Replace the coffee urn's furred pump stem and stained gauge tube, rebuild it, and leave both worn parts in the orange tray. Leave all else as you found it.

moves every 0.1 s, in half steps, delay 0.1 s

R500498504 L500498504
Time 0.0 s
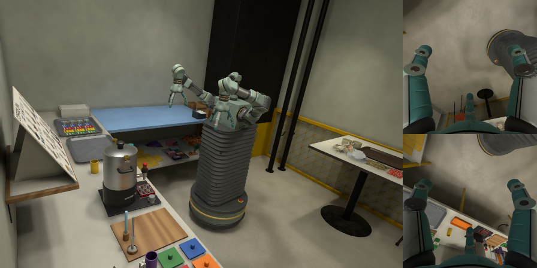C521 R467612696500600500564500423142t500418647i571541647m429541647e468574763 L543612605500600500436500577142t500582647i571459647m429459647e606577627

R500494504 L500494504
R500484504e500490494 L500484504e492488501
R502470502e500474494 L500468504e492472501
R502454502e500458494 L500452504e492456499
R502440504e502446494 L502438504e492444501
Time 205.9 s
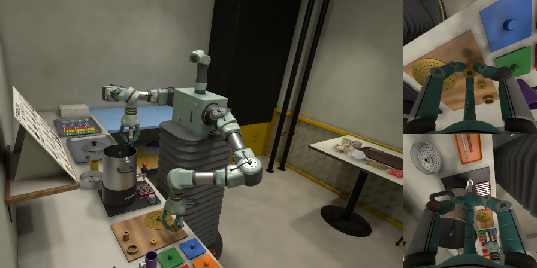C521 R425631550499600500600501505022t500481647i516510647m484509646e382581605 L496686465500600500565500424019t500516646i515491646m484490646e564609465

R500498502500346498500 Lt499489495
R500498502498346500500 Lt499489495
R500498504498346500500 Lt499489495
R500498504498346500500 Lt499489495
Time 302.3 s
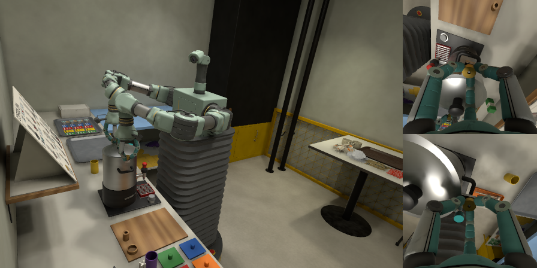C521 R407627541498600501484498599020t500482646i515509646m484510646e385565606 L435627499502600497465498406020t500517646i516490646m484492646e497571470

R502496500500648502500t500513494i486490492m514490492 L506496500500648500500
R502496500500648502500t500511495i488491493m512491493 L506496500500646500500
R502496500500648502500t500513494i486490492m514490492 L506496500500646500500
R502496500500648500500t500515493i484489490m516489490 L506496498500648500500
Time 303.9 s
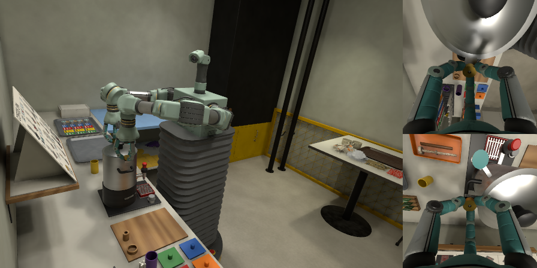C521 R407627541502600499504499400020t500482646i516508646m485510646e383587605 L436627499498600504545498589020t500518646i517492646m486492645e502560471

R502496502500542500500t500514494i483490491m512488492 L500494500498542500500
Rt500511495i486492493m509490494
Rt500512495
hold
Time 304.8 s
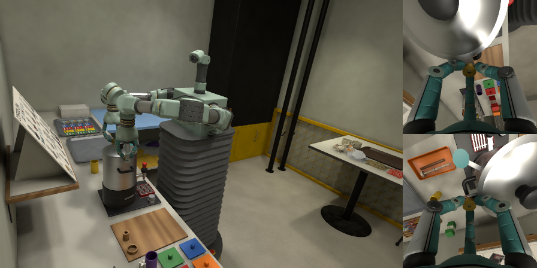C521 R407627541502600498479499402023t500480647i516509647m484510646e383588604 L436627499499600503566498575022t500520646i519492647m485492646e501559471

R502498502500408500500t500497500i503501500m497501500 L500496502500408500500t500503499i503498499m497498499
R502498502500376500500t500496500i505502500m495502500 L502498502500376500500
R502496502500356500500i505502500m496502500 L502498502500356500500
R502496502500346500500t500498500i503502500e502466498 L504498504500346500500t500501500i501498500m497498500
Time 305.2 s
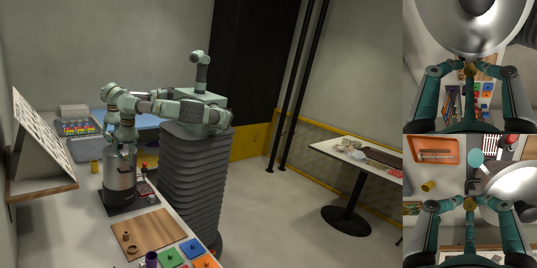C521 R407627541502600500529499404031t500476647i520511647m480512646e382583605 L435627499497600503521498598028t500523645i522490646m483490645e502560471

R502496502500342500500 L502498504500342500500t500501501m496498501
R502498502500340500500 L502498504500340500500t500501501m497498501
R502498502500340500500 L502498502500340500500t500501501i500499501m498499501
R502498500500342500500 L502496502500340500500
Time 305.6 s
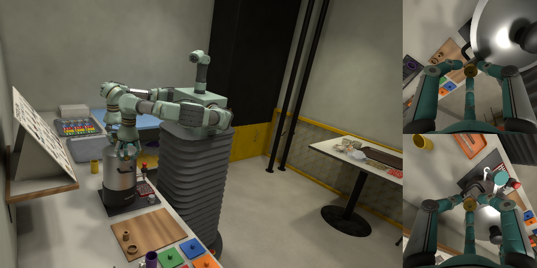C521 R407627541502600502592499461035t500475647i522513647m479513646e383577605 L435627499496600500438498579033t500524646i522489646m479488646e501563470

R502496502500342500500 L502498502500340500500i500499500e488526499
R502496502500342500500 L500498504500340500500
R502496502500340500500 L500498502500340500500
R502498502500340500500 L500498502500340500500
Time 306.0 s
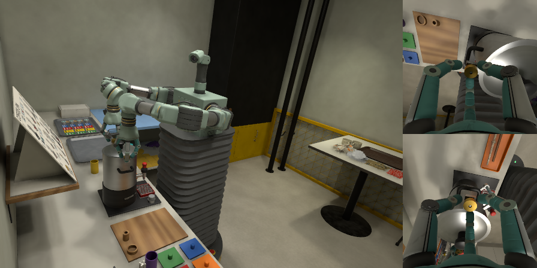C521 R407627541500600502588499547035t500475647i522513647m479513646e384571605 L435627499498600497400498502034t500525647i522488646m479488646e500566470

R502498502500340500500 L502496502500340500500
R502498502500340500500 L502498502500340498500
R502496502500340500500 L502498502500342498500
R502496502500342500500 L500498502500342500500
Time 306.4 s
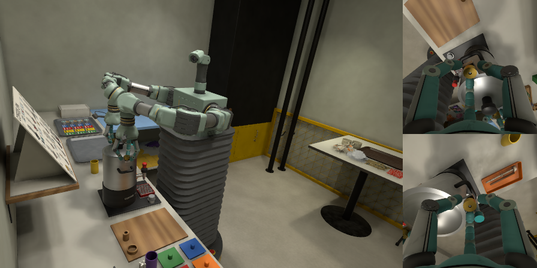C521 R407627541498600502519499598035t500475647i522513647m479513646e385565606 L435627499501600497436499423034t500525647i522488646m479488646e498570470

R502498502500342500500 L502498502500342500500m499499500e490540499
R502498504500342500500 L502498502498340500500
R502498504500340500500 L502498502500340498500
R502498502500340500500 L502498502500340500500
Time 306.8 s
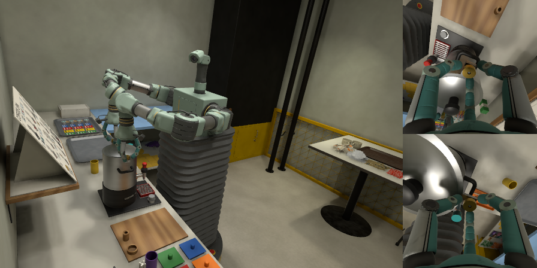C521 R407627541497600500436499577035t500475647i522513647m479513646e385561607 L435627499503600499519498402034t500525647i522488646m478487646e497576470

R500496502500348500500 L502496502500348500500
R500498502500362500500 L502498502500362500500
R502496502500394500500 L502498500500396500500
R502498502500436500500 L502498502500436500500
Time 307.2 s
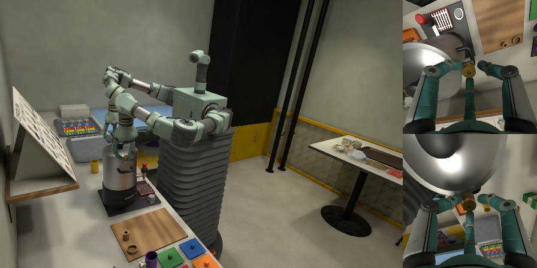C521 R407627541498600498400499505035t500475647i522513647m479513646e386558608 L435627499503600502585499447034t500525647i522488646m478487646e497582469

hold
hold
hold
hold
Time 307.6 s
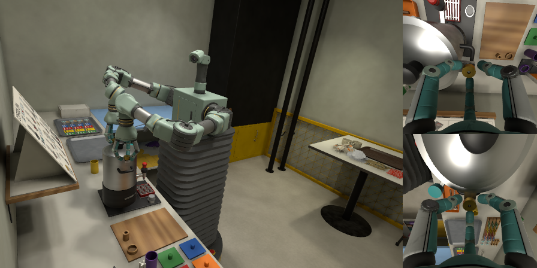C521 R407627541499600498401499486035t500475647i522513647m479513646e386558608 L435627499503600502594498465034t500525647i522488646m478487646e496583469

R502496502t500504500i496498500m503498500 L502498502500502500500t500496500i497501500m503502500
R502496502500502500500t500505500i495497500m508495500 Lt500495500i492504500m508505500
Rt500505500m503498500 L500496500t500495500
Rt500505500i495497500m504498500 L500496500500502500500t500495500i496502500m504502500
R502496500500506500500t500501499i498499499m501499499 L502496500500506500500t500499499i498501499m501501499
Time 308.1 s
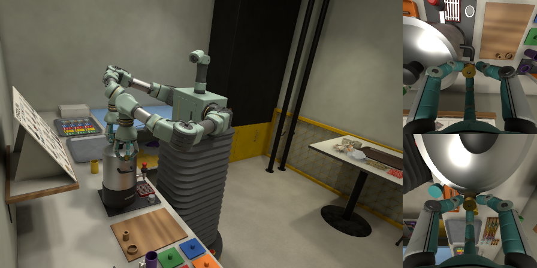C521 R407626541499600498401499486025t500479647i518510647m483510646e386558608 L435627499503600502593498464024t500520647i518490647m483490647e496583469

R502498500500516500500t500506497i492496496m508495496 L502498500500516500500t500496498i493504496m506503497
R502498500500542500500t500512495i486492492m514492493 L502498500500542500500t500491495i486508492m513507493
R502498502500572500500t500512495m514492493 L502498502500572500500t500487494i481511489m518510490
R502496502500604500500e496520494 L502496502500604500500t500487493i479512488m519510489
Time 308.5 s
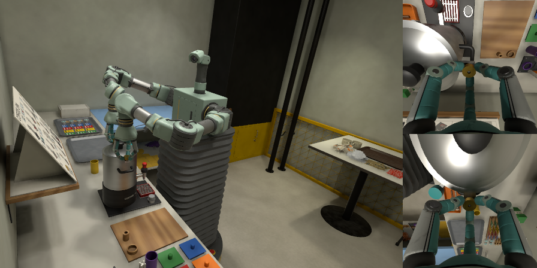C521 R407627541499600498400499499021t500481646i516508646m485509646e386559608 L435627499503600502588498452021t500517645i518490646m484491646e496581469

R502496502500626500500t500510495i487495493 L502496502500628500500
R502496500500640502500i486495493m511491493 L502496502500640502500t500489495i482511490m517509491
R502496500500646502500 L502496502500646502500t500491496i485511492m515508492
R502496500500648502500 L504496502500646502500t500492497i487509493m513506493e504472502
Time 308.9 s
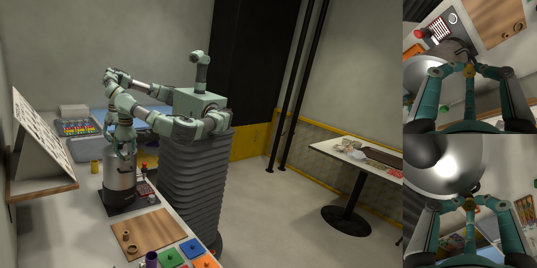C521 R407627541498600500422499563021t500481646i517507646m486510646e385562607 L435627499504600500537498407020t500517645i517490646m484492646e497575470

R502496500500648500500i484496493m512489493 L504496500500648500500t500491496i486510492m515507492
R502496500500648500500t500512494i482497491m513486491 L504496500500648500500t500489495i484511491m517508491
R502496500500648500500t500513494i479497490m513482490 L504496500500648500500t500488494i483512490m520509489
R502496500500650502500t500514493i479497489m512480489 L504496500500648500500t500487493i482513489m521509488
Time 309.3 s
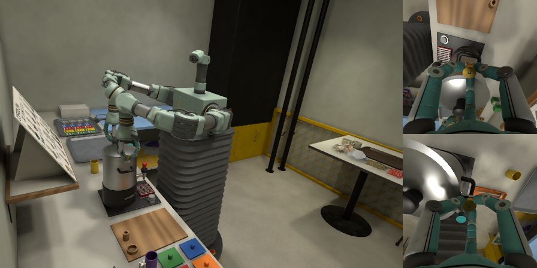C521 R407627541499600501492498600020t500482646i517506645m488514645e385565606 L435627499502600497457499410020t500517645i516490646m483492646e498571470

R500496502500650502500m511479489 L504496500500648500500
R504496500500650500500i480499491m509475489 L504496500500648500500
R506496498500650500500i482503493m508473489 L504496500500648502500
R506496498500650500500t500514493i483506494m506470489e495538492 L506496500500646502500
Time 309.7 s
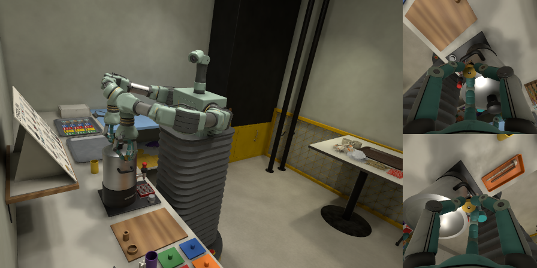C521 R407627541500600502568498573018t500482645i514501643m493518644e384569606 L435627499500600497405499470020t500517645i516490646m483492646e499566470

R506496496500648500500t501515493i483509494 L506496498500646502500
R508494493500648502500t501513493i484513495 L504496498500648500500
R505494492500648502500 L504496498500648500500
R501496492500650502500 L504496498500648500500
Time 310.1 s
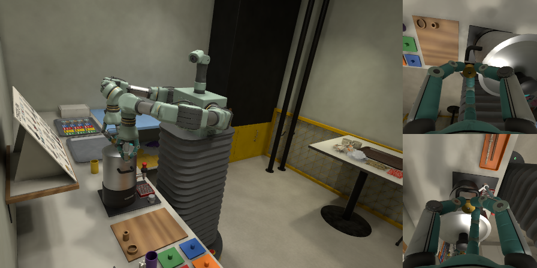C521 R407627542502600503600498500014t500482645i509506643m496515643e383575606 L435627499497600498413499549020t500517645i516491646m484492646e501563470

R501496492498650500500t501516492i495491496m499476493 L502496498500648500500
R499494492498650500500t500514493i494488494m505486493 L502496498500648500500
R496498494498650502500t500511495i492491495m506489494 L502498500500648500500i481510489m520507489
R494500494500648502500t500510496i490496495e501548490 L502498498502648500500
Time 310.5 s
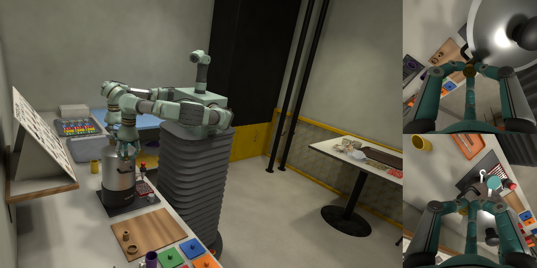C521 R409626541503600500568498427001t500489642i507501640m499508640e382581605 L436627499497600501477499597020t500518645i517492646m484492646e501561471

R494498498500646502500m504490496 L500496498500646500500
R496498498500634500500i489499495 L500496498500634500500
R496498500500618500500t500494503i503507505m487498507 L500496498500616500500
R494498502500580500500t500494504i507507506m486505508e504532494 L500496498500578500500
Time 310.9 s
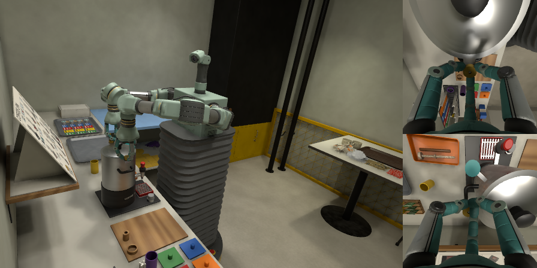C521 R408626541502600499496499400002t500490643i508499641m503508638e383588604 L436627499498600503552498585020t500518645i517491646m484492645e501559472

R494500502
Rm483505509
Ri500504501m479505510 Li482512489
R494500502500502502500i498503500m475505511
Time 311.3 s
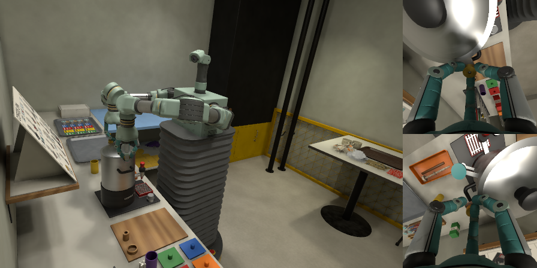C521 R408626541502600498470499405012t500485647i515505647m504509639e383591603 L435627499499600504572498569020t500518645i516491646m484493645e501558472

Rm472506511
R494502504m469506512
Rm466506512
Rm464506512
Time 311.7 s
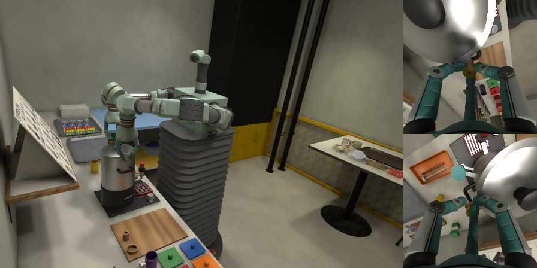C521 R409626540502600498470499405012t500484647i514508647m501509640e383590603 L435627499499600504573498569020t500518645i517491646m484493645e501558472

R498500502500500500500m462506511 L500498502500500500500
R498500502m460506511
Rm458506510
Rm457505509
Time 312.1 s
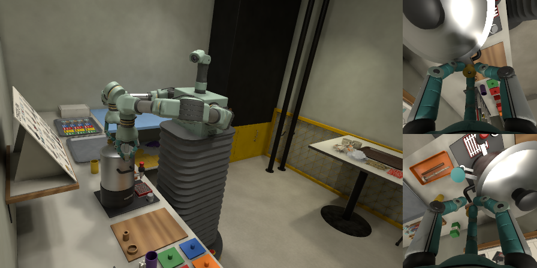C521 R410625540502600498470499405012t500484647i514508647m495509643e383590603 L435627499499600504573498569020t500518645i517491646m484493645e501558472

Rm457504508 Lm521505489
Rm456504507
Rm456504507
Rm457507507
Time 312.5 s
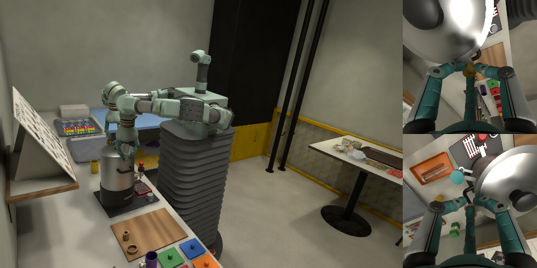C521 R410625540502600498470498405013t500484647i514508647m488504645e383590602 L435627499499600504573498569020t500518645i517491646m484492645e500558472

Rm460508505
Rm506501500 Li483512489
Rm529496496
Rm533496495
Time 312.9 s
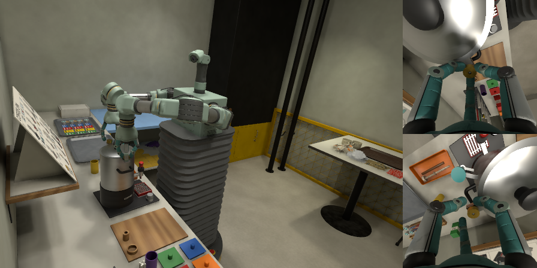C521 R408626540502600498469499405036t500484647i514508647m455508652e383591603 L435627499499600504573497569020t500518645i516491646m484492645e501558472

Rt500497500i502501500m520500495
Rt500490500i508505500m510506496
Rm506509497
Rm506510497
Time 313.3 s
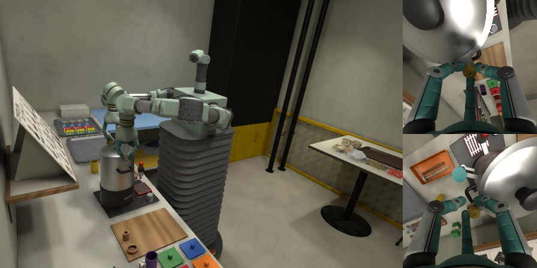C521 R408626541502600498469499405029t500479647i517510647m474505647e383591603 L435627499499600504572498569020t500518645i516491646m484492646e501558472

Rm506510498
Rm507510498
Rm508510499
Rm509511499
Rm509512499 Li484512491
R504486496m509510500
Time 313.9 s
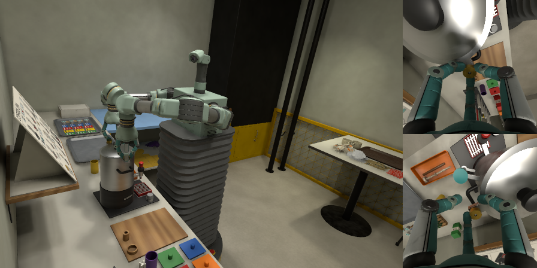C521 R408626541502600499469499405036t500475647i522513647m474509646e383591604 L435627499499600504572498569020t500517645i516491646m484492646e501558472

R504478496m509510499
R504468494498492502500m510511499
R502464494498482502500m511511499
R499468492498454502500m510512499
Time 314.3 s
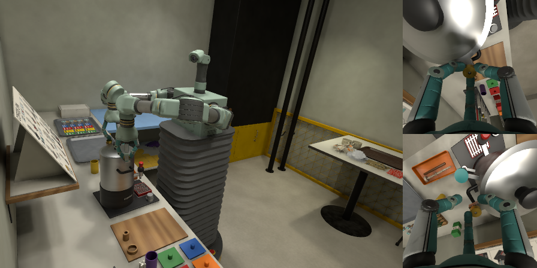C521 R408623541502600499471500404035t500475647i522513647m476510646e383588603 L435627499499600504572498569020t500517645i516491646m484492646e501558472

R495476490498422502500m510513499
R494488494498392502500m498497501
R490494495498376502500m494494501
R488494497498366502500m494493501
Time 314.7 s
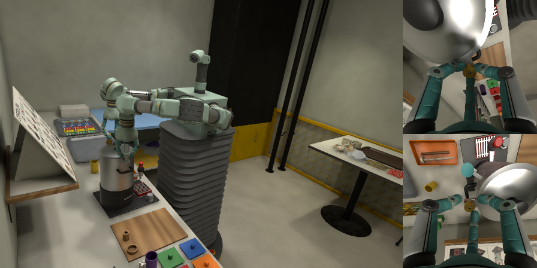C521 R407621539502600499521498402035t500475647i522513647m482517646e383582604 L435627499499600504572498569020t500517645i516491646m484492646e501558472

R488496495500364504500m496496500
R488496495500364502500m498497500
R490498495500368502500
R490498495500390502500
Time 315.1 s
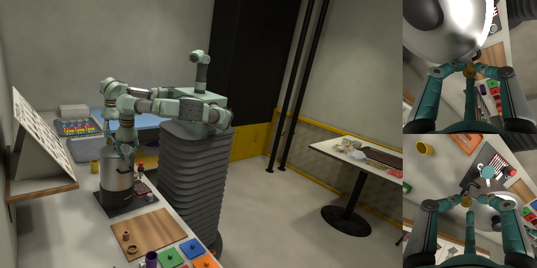C521 R405621538501600500582499443035t500475647i522513647m478513646e383575604 L435627499499600504572498569020t500517645i516491646m484492646e501558472

R490498497500418502500
R494496496500450502500
hold
hold
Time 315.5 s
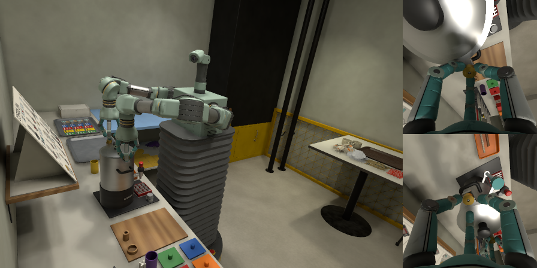C521 R403620537500600500597500477035t500475647i522513647m478513646e384572604 L435627499499600504572498569020t500517645i516491646m484492646e501558472

hold
hold
R500512502
R498524502
R498534502
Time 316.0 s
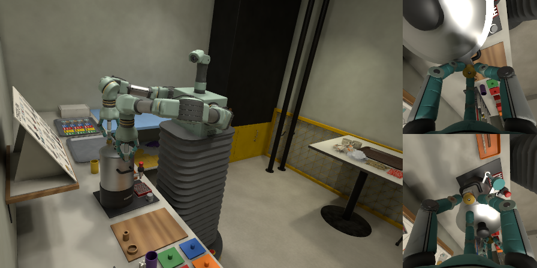C521 R403621537500600500598500478035t500475647i522513647m478513646e384573604 L435627499499600504572498569020t500517645i516491646m484492646e501558472

R498532502
R500522502
Lt499487494i484513490m522506488
hold
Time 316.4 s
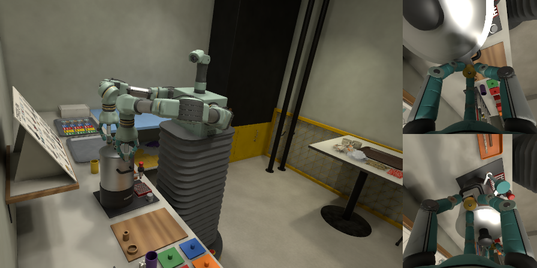C521 R402626537500600500598500478035t500475647i522513647m478513646e383576604 L435627499499600504572498569020t500517645i516491646m484492646e501558472

hold
hold
Rt500505500i495497500m504498500
hold
Rt500505500m504498500
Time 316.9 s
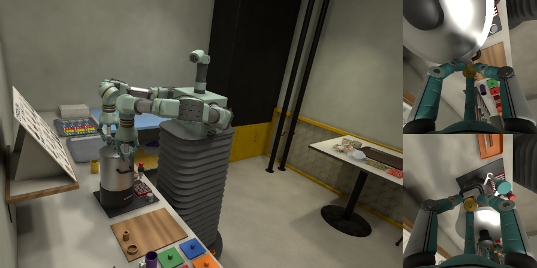C521 R403627537500600500598500478029t500478647i519511647m480511647e383576604 L435627499499600504572498569020t500517645i517491646m484491646e501558472

R502498502500502500500t500505500i495497500m504498500
R502498502500506500500t500505500i498499500m504498500 Lt499487494i483511490
R502498500500516500500t500502500i499500500m504498500
R502498500500538500500t500506497i491495495m507496496
